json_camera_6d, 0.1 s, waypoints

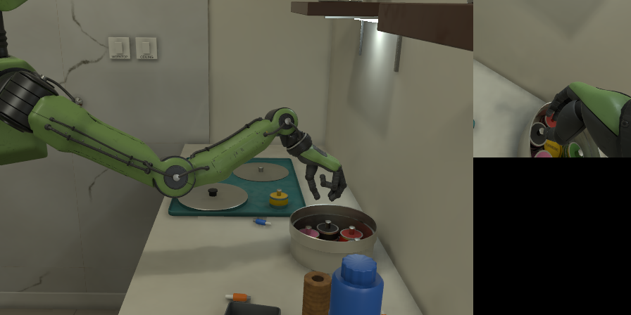R 221 93 1207, 5 95 31, 100 -3 -9, 20, tips 15 29 124, 24 63 125, 6 65 125, -10 41 62. Base. Camera 585, 1 -95 -31
{"arm": {"position": [0.221, 0.093, 1.207], "rotation": [0.075, -0.311, 0.947, 0.996, -0.028, -0.088], "gripper": 0.020, "thumb": [0.015, 0.029, 0.124], "index": [0.024, 0.063, 0.125], "middle": [0.006, 0.065, 0.125], "ring": [-0.010, 0.041, 0.062]}, "base": [0.000, 0.000, 0.000]}

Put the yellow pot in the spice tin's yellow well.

{"arm": {"position": [0.173, 0.056, 1.300], "rotation": [-0.177, -0.308, 0.935, 0.983, -0.101, 0.153], "gripper": 0.021, "thumb": [0.015, 0.029, 0.124], "index": [0.024, 0.063, 0.125], "middle": [0.006, 0.065, 0.125], "ring": [-0.010, 0.040, 0.066]}, "base": [0.000, 0.000, -0.001]}
